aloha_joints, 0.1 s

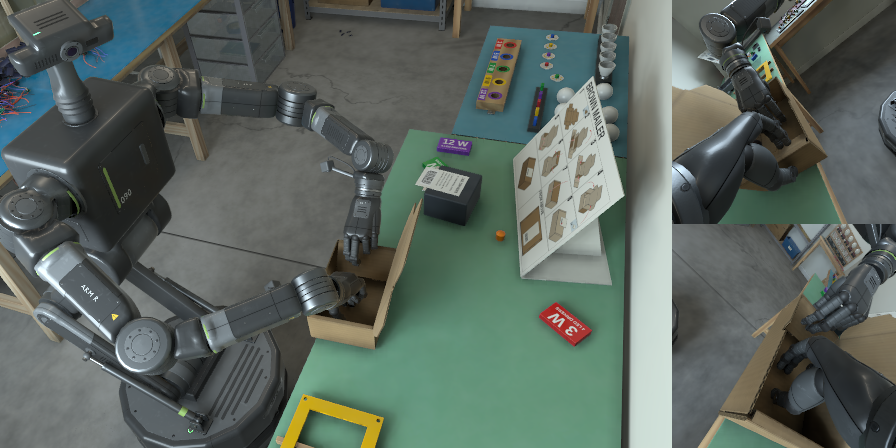R joints 66 21 -64 69 88 -66 -60, 553 -29 819, 14 2 -99, -7 100 1, 30, tips 15 24 124, 23 69 125, 6 69 126, -10 40 66, -21 40 59. L joints 71 34 -68 75 103 -67 -56, 537 108 856, 1 -7 -100, -6 100 -7, 32, tips 15 -22 125, 23 -67 125, 7 -71 125, -10 -40 66, -22 -39 59. Torso joints 262. Base. Camera 873 -703 1825, -30 64 -70, 94 34 -9
[1.232, 0.597, -1.193, 1.305, 1.794, -1.167, -0.982, 0.34, 0.015, -0.022, 0.125, 0.023, -0.067, 0.125, 0.007, -0.071, 0.125, -0.010, -0.040, 0.066, -0.022, -0.039, 0.059, 1.154, 0.365, -1.123, 1.209, 1.529, -1.150, -1.045, 0.31, 0.015, 0.024, 0.124, 0.023, 0.069, 0.125, 0.006, 0.069, 0.126, -0.010, 0.040, 0.066, -0.021, 0.040, 0.059, 0.262, 0.000, 0.000, 0.000]

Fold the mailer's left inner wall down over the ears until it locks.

[1.306, 0.541, -1.291, 1.299, 1.670, -1.220, -0.862, 0.36, 0.015, -0.022, 0.125, 0.024, -0.072, 0.126, 0.006, -0.071, 0.125, -0.010, -0.040, 0.065, -0.022, -0.039, 0.059, 1.148, 0.359, -1.138, 1.199, 1.510, -1.143, -1.043, 0.38, 0.015, 0.024, 0.125, 0.025, 0.083, 0.127, 0.006, 0.069, 0.126, -0.010, 0.040, 0.066, -0.021, 0.040, 0.059, 0.261, 0.000, 0.000, 0.000]
